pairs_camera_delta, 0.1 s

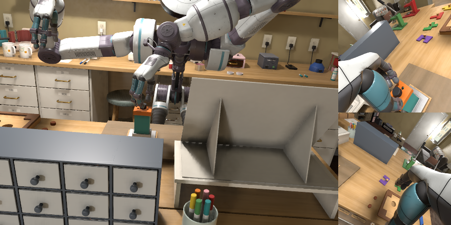R -477 -284 1131, -8 91 40, -3 40 -92, 119, tips 21 -13 152, 30 130 154, 6 130 155. L -93 -46 1049, -9 91 40, 48 -32 82, 38, tips 21 -29 153, 34 -87 155, 9 -87 155. Base. Camera 554, 8 -91 -40

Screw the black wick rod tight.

R: position x=+0 y=+0 z=+0 | L: position x=-1 y=+1 z=+1 rotation rx=+1.7 ry=-20.2 rz=-9.3 grip=+1 thumb thumb_x=+0 thumb_y=+0 thumb_z=+0 index index_x=+0 index_y=+0 index_z=+0 middle middle_x=+0 middle_y=+0 middle_z=+0 | base forward=+0 left=+0 turn_left=+0.0
